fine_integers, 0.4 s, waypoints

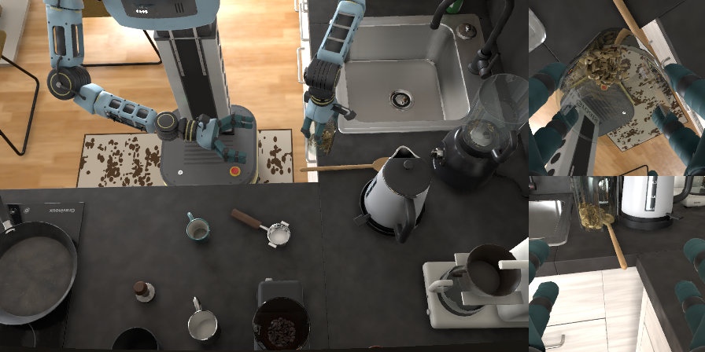R 422 221 123, 16 98 -11, 99 -16 0, 96, tips 19 -56 131, 19 56 131, -19 56 131, -19 -56 132. L 419 429 177, 4 4 -100, 84 -55 1, 65, tips 19 40 131, 19 -42 131, -19 -38 131, -19 36 131. Camera 1122 309 1360, -43 -3 -90, 1 100 -3
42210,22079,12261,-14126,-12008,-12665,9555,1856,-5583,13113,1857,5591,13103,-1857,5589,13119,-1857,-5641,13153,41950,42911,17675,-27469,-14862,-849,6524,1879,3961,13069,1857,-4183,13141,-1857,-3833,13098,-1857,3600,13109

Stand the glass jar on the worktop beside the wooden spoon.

42174,22039,12270,-14106,-12003,-12668,9554,1856,-5583,13111,1857,5582,13102,-1857,5580,13117,-1857,-5659,13151,40079,56478,15253,-28850,-11780,-1000,5029,1821,1835,12735,1857,-704,12430,-1857,-431,12212,-1857,306,12130
